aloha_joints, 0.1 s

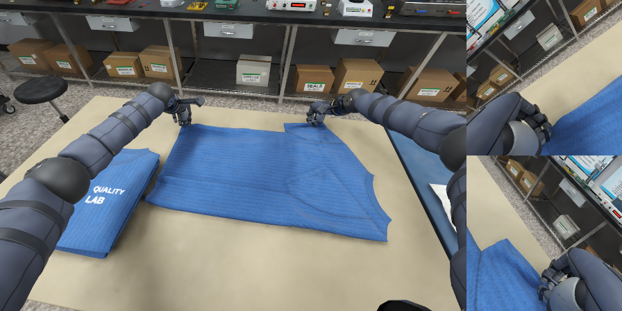R joints 80 46 -101 52 103 -30 -10, 721 -400 15, 9 2 -100, 98 19 9, 0, tips 16 48 120, 19 61 125, 4 56 123, -13 55 121, -28 56 110. L joints 69 13 -65 52 46 -57 27, 748 93 41, 1 -1 -100, -98 19 -1, 0, tips 17 -50 120, 20 -62 126, 4 -55 124, -12 -51 122, -28 -53 110. Torso joints 642. Base. Head -7 49. Camera 128 -10 550, 66 -8 -75, -12 -99 0
[1.207, 0.235, -1.139, 0.902, 0.806, -0.998, 0.470, 0.00, 0.017, -0.050, 0.120, 0.020, -0.062, 0.126, 0.004, -0.055, 0.124, -0.012, -0.051, 0.122, -0.028, -0.053, 0.110, 1.397, 0.801, -1.757, 0.905, 1.800, -0.524, -0.182, 0.00, 0.016, 0.048, 0.120, 0.019, 0.061, 0.125, 0.004, 0.056, 0.123, -0.013, 0.055, 0.121, -0.028, 0.056, 0.110, 0.642, 0.000, 0.000, 0.000, -0.121, 0.850]

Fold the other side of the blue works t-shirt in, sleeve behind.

[1.207, 0.234, -1.139, 0.901, 0.805, -0.997, 0.470, 0.00, 0.021, -0.077, 0.103, 0.020, -0.035, 0.115, 0.005, -0.045, 0.120, -0.012, -0.052, 0.122, -0.028, -0.053, 0.110, 1.395, 0.812, -1.761, 0.924, 1.789, -0.508, -0.171, 0.00, 0.021, 0.074, 0.104, 0.020, 0.037, 0.115, 0.004, 0.047, 0.119, -0.013, 0.054, 0.121, -0.028, 0.056, 0.109, 0.642, 0.000, 0.000, 0.000, -0.119, 0.850]
